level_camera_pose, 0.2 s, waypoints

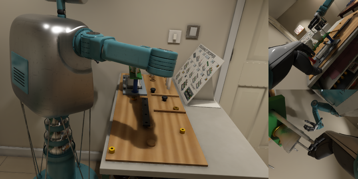R 29 283 1178, 23 11 97, -97 -3 24, 3, tips 15 36 124, 22 53 125, 5 55 125. L -181 391 1315, 41 91 -11, -88 42 23, 54, tips 15 -12 125, 21 -81 126, 4 -82 125. Base. Camera 532, 3 41 91, 100 -7 0
R507571544523511597403497524003t500500500i500500500m500500500 L455598579541591489412542523054t500500500i500500500m500500500 B500500500

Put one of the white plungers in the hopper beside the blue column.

R507572544523511597403497524000t505512496i499492497m500496498
